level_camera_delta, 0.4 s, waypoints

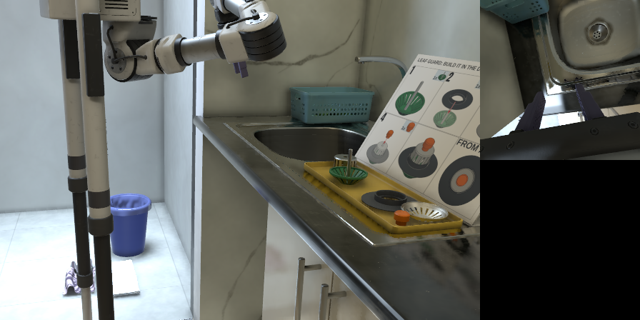R 9 160 1521, 27 95 18, 30 10 -95, 50. Base. Camera 1196, 1 28 96, 100 -4 0

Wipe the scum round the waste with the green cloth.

R627510576494500502500 B500500500
